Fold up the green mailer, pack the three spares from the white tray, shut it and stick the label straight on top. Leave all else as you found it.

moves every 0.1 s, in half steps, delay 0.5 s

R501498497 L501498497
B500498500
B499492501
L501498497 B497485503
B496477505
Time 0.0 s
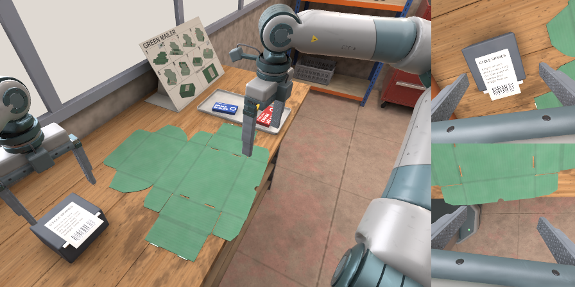C541 R530604373500600500561500579128e614548360 L415619336500600500561500579128e407565252

B495470506
B495463506
B494457507
B493451509
R501498497 B492446510
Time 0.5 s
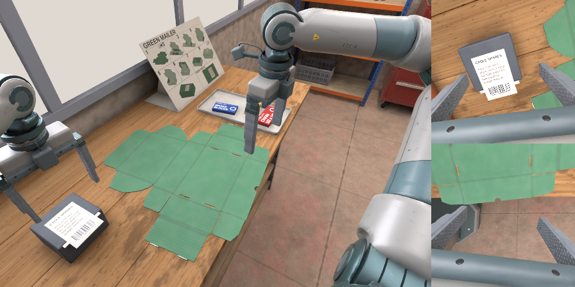C541 R533604376500600500561500579128e616548363 L417619338500600500561500579128e410565254

B491443511
B491439511
B491437512
B491435512
B490434512
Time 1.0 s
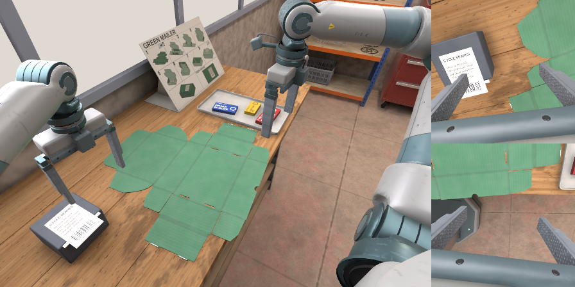C541 R545604392500600500559500581128e628548380 L431619351500600500558500581128e425565265

B490434512
B490435512
B491437511
B491440511
B492444510
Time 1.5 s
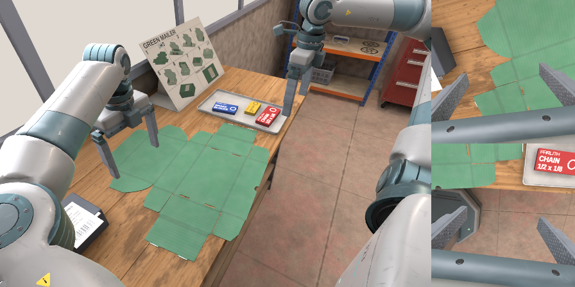C541 R563604417500600500555500584128e645548408 L450619371500600500555500584128e447565284

B492448509
B493453509
B494459508
B495465506
B495472505
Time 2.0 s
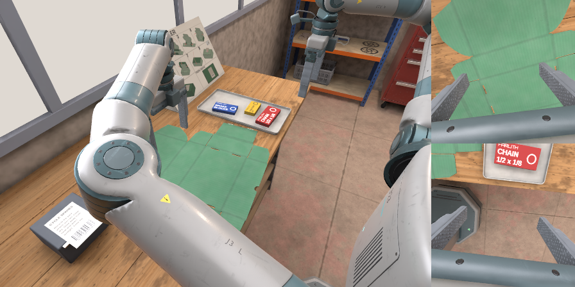C541 R579604443500600500551500586128e662548437 L469619391500600500551500586128e470565305

B496479504
B498486503
hold
hold
hold
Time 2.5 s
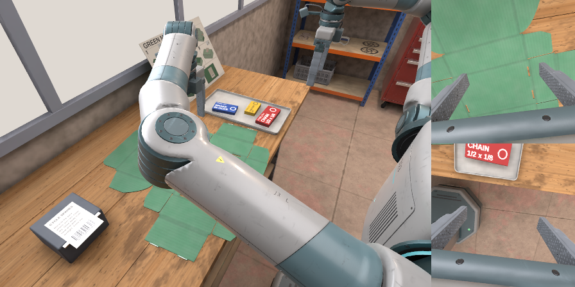C541 R590604460500600500549500587128e673548459 L481619406500600500548500587128e485565320

hold
hold
hold
hold
hold
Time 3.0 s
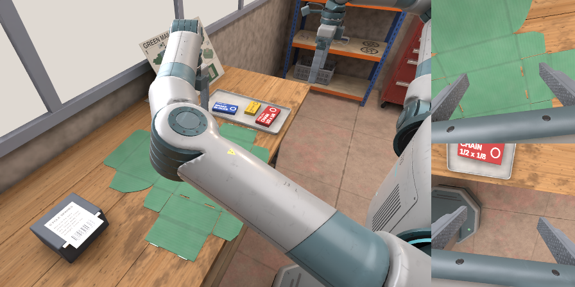C541 R591604464500600500548500588128e676548464 L483619408500600500548500588128e489565324

R489506498501496513491 L498502473500500500490
R475516501502492527476 L497508448502498499474
R459526505502488544500 L494514417
R449530507502486555483 L493518398504496499484
R444532504502484557500 L493518396
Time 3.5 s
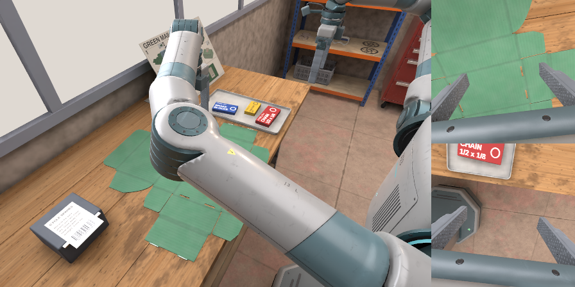C541 R592604464500600500548500588128e676548464 L483619409500600500548500588128e489565324

R443530502503486552500 L493518404501496497500e463510409
R444528500503488546477 L493516413501496497484
R431536494503486546500e451704523 L492518407
R412546488503486546483e448686509 L491520392501496497484
R412544482502488538500 L492518400
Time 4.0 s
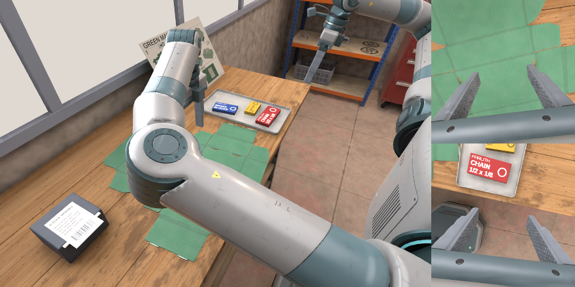C541 R585609465476597500541510591087e682564469 L482622396500600501547499588086e483567313

R430532479501492521500 L494512423502498499500
R451520482500496506500 L497508448
R464514484e503446507 L500506461500498500500
R470512484500500496500e492454512 L500506466
R473512485500500496500 L498504467499498498500
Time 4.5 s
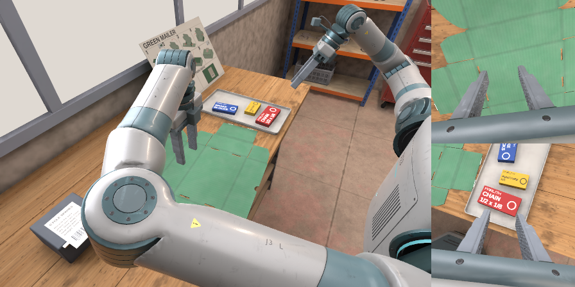C541 R571617465445584497526521594046e677607476 L480626377501600502544497590054e476569293

R471510485500500496500 L496504467
R470512484498500494500 L498504467
R464514479498500490486e396566520 L498506462502498499484
R453516473498502484500e356570521 L497508452
R444518466500502477500e327560519 L494510440502498499500
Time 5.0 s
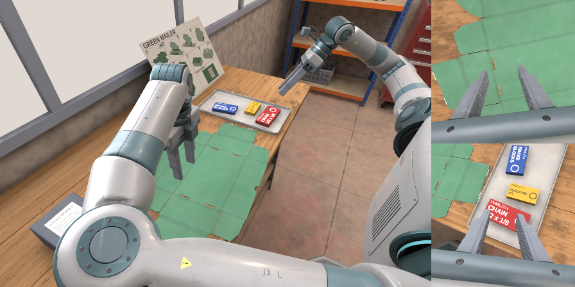C541 R561621462442582495523521595046e674608477 L480628367501600503543497590054e474571281

R436520460500504472486 L493512432502498499484
R423524450499504464500 L494516417502498499500
R406530439499506453489 L493518398502496499486
R393534432499506447500e274472479 L491520386504496499500e512520384
R386536426500506442494e294438471 L490522378503496497494
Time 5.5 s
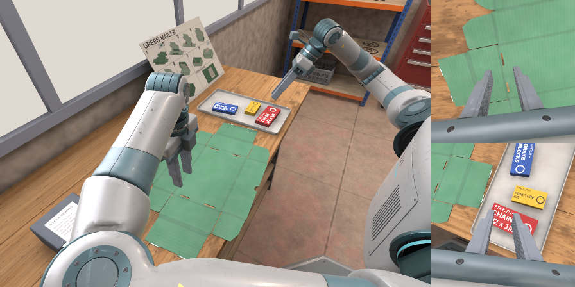C541 R553625458449586494525521594032e651618481 L479629358502600504542496591038e473573271

R402530434500508451500e336426468 L492520390
R425524449500506461500e377434470 L496516412501496497500
R451516467499506475500e421454477 L500510442
R475510484499502487500e458478486
hold
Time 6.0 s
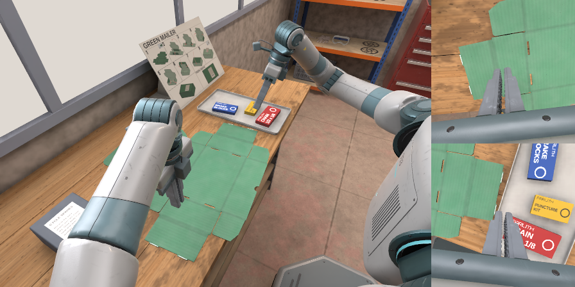C541 R536631448475597494533515593000e618620480 L477633341502600506540494591000e474576256

R497500499500500500500
hold
R502498499
hold
hold
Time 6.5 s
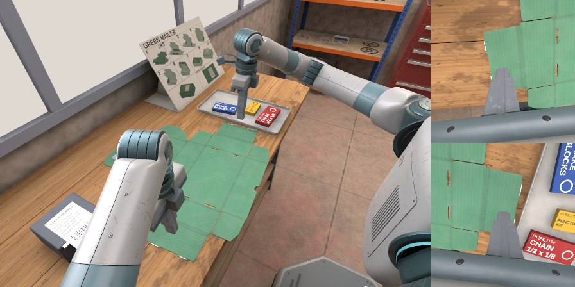C541 R523636439498600494539506592000e593608475 L476636327503600507538493592000e477579239

hold
R504498499 L502496499
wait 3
R502518499e508500503 L502518499
R500538500e518498508 L500540500
R498562501e526492512 L499564503501502502500
R496572501e528488513 L497574503
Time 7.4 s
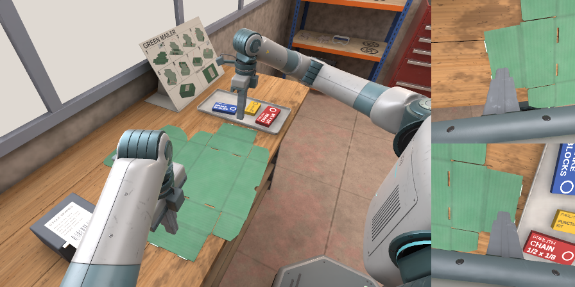C541 R523636439497600494539507592000e593608475 L476636327503600506538493592000e478579238

R499562503e523488510 L498562501
R501544502498500501500e518490508 L498544501
R503526501e510494505 L500526500
R502516499 L502516499
R501510497 L502510499
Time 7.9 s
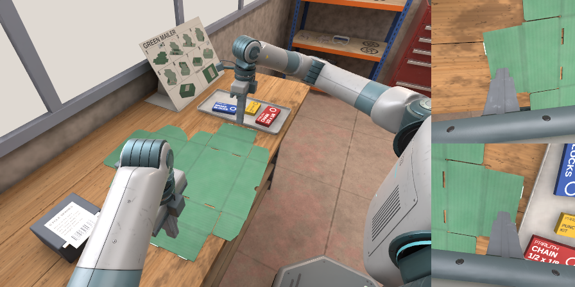C541 R523642439498600494539506592000e595607476 L476642327503600507539493592000e477581238

hold
hold
R502500499
hold
hold
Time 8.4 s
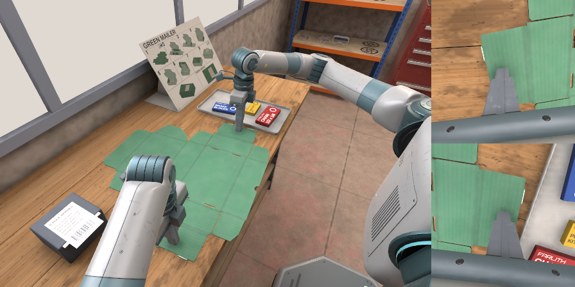C541 R522650440497600493539507592000e599605478 L475650328502600507539493592000e477586238

R502504499
R502506499
hold
R502506499
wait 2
R500506494500502500500 L492500497
R498506488500504500500 L483500494498504501500
R495506474500508500500 L464502490498508501500
R490506463500510500500 L449502485500510500500
R487506456500512500500e472494489 L440504482500512500500
R487506454498514501500e478482493 L437504481500512500500
R490506461e480484493 L449504485500510500500
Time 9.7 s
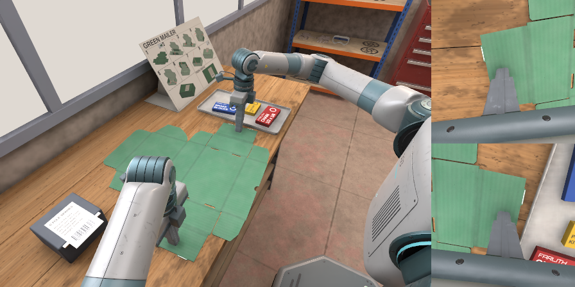C541 R522651439497600494539507592000e599605478 L475651328502600507539493592000e477586238

R491506471498508501500e485490495 L462504489501508502500
R495506481
R498504488
R499496492 L495496498
R502486499 L495486493498500501500
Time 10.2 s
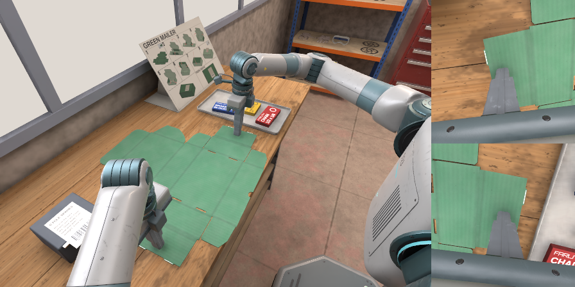C541 R520651433497600495546506589000e595604476 L465651325503600506546493589000e477587237

R514478520501500497500 L486478473494500502500
R528474545507500495500e526470512 L478472453491500505500e503492497
R534478556509500495500e534460511 L474476443491500505500e509488479
R533486552509500496500e530466512 L476486447491500505500
R520494535e520482507 L481494462
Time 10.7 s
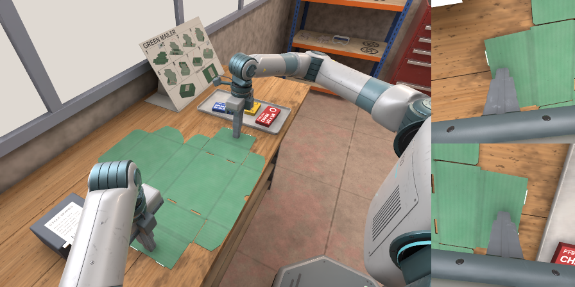C541 R520650430497600495548506587000e593602476 L461651324503600506548493587000e477587237

R512498519504500499500e508492503
hold
hold
hold
hold
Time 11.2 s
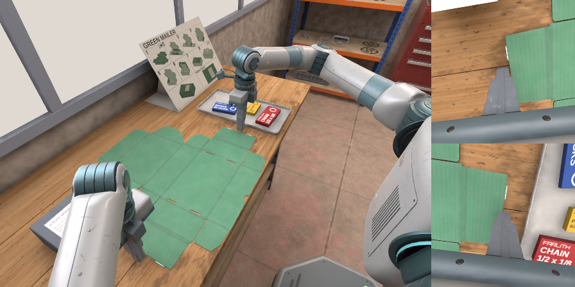C541 R524647439499600499548501588000e598597478 L456647315500600501548499587000e479585233

R503506501 L506506500
R503514503 L511514502500498500500
R504520505500498500500 L513520501
R503522507 L514522503500496500500
R502520506 L513520501
R502516506500498500500 L511516500
hold
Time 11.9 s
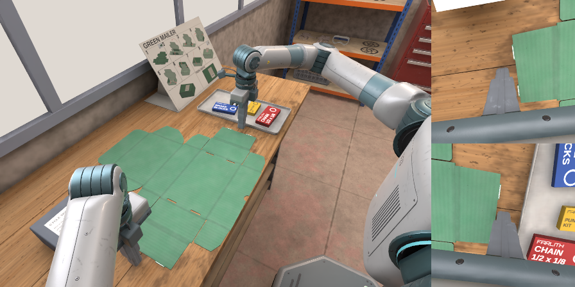C541 R525647440500600500548500588000e600595478 L455647314500600500548500587000e479585232

R503504501 L504504500
hold
hold
R496502491 L508500510
R491498482 L513498518
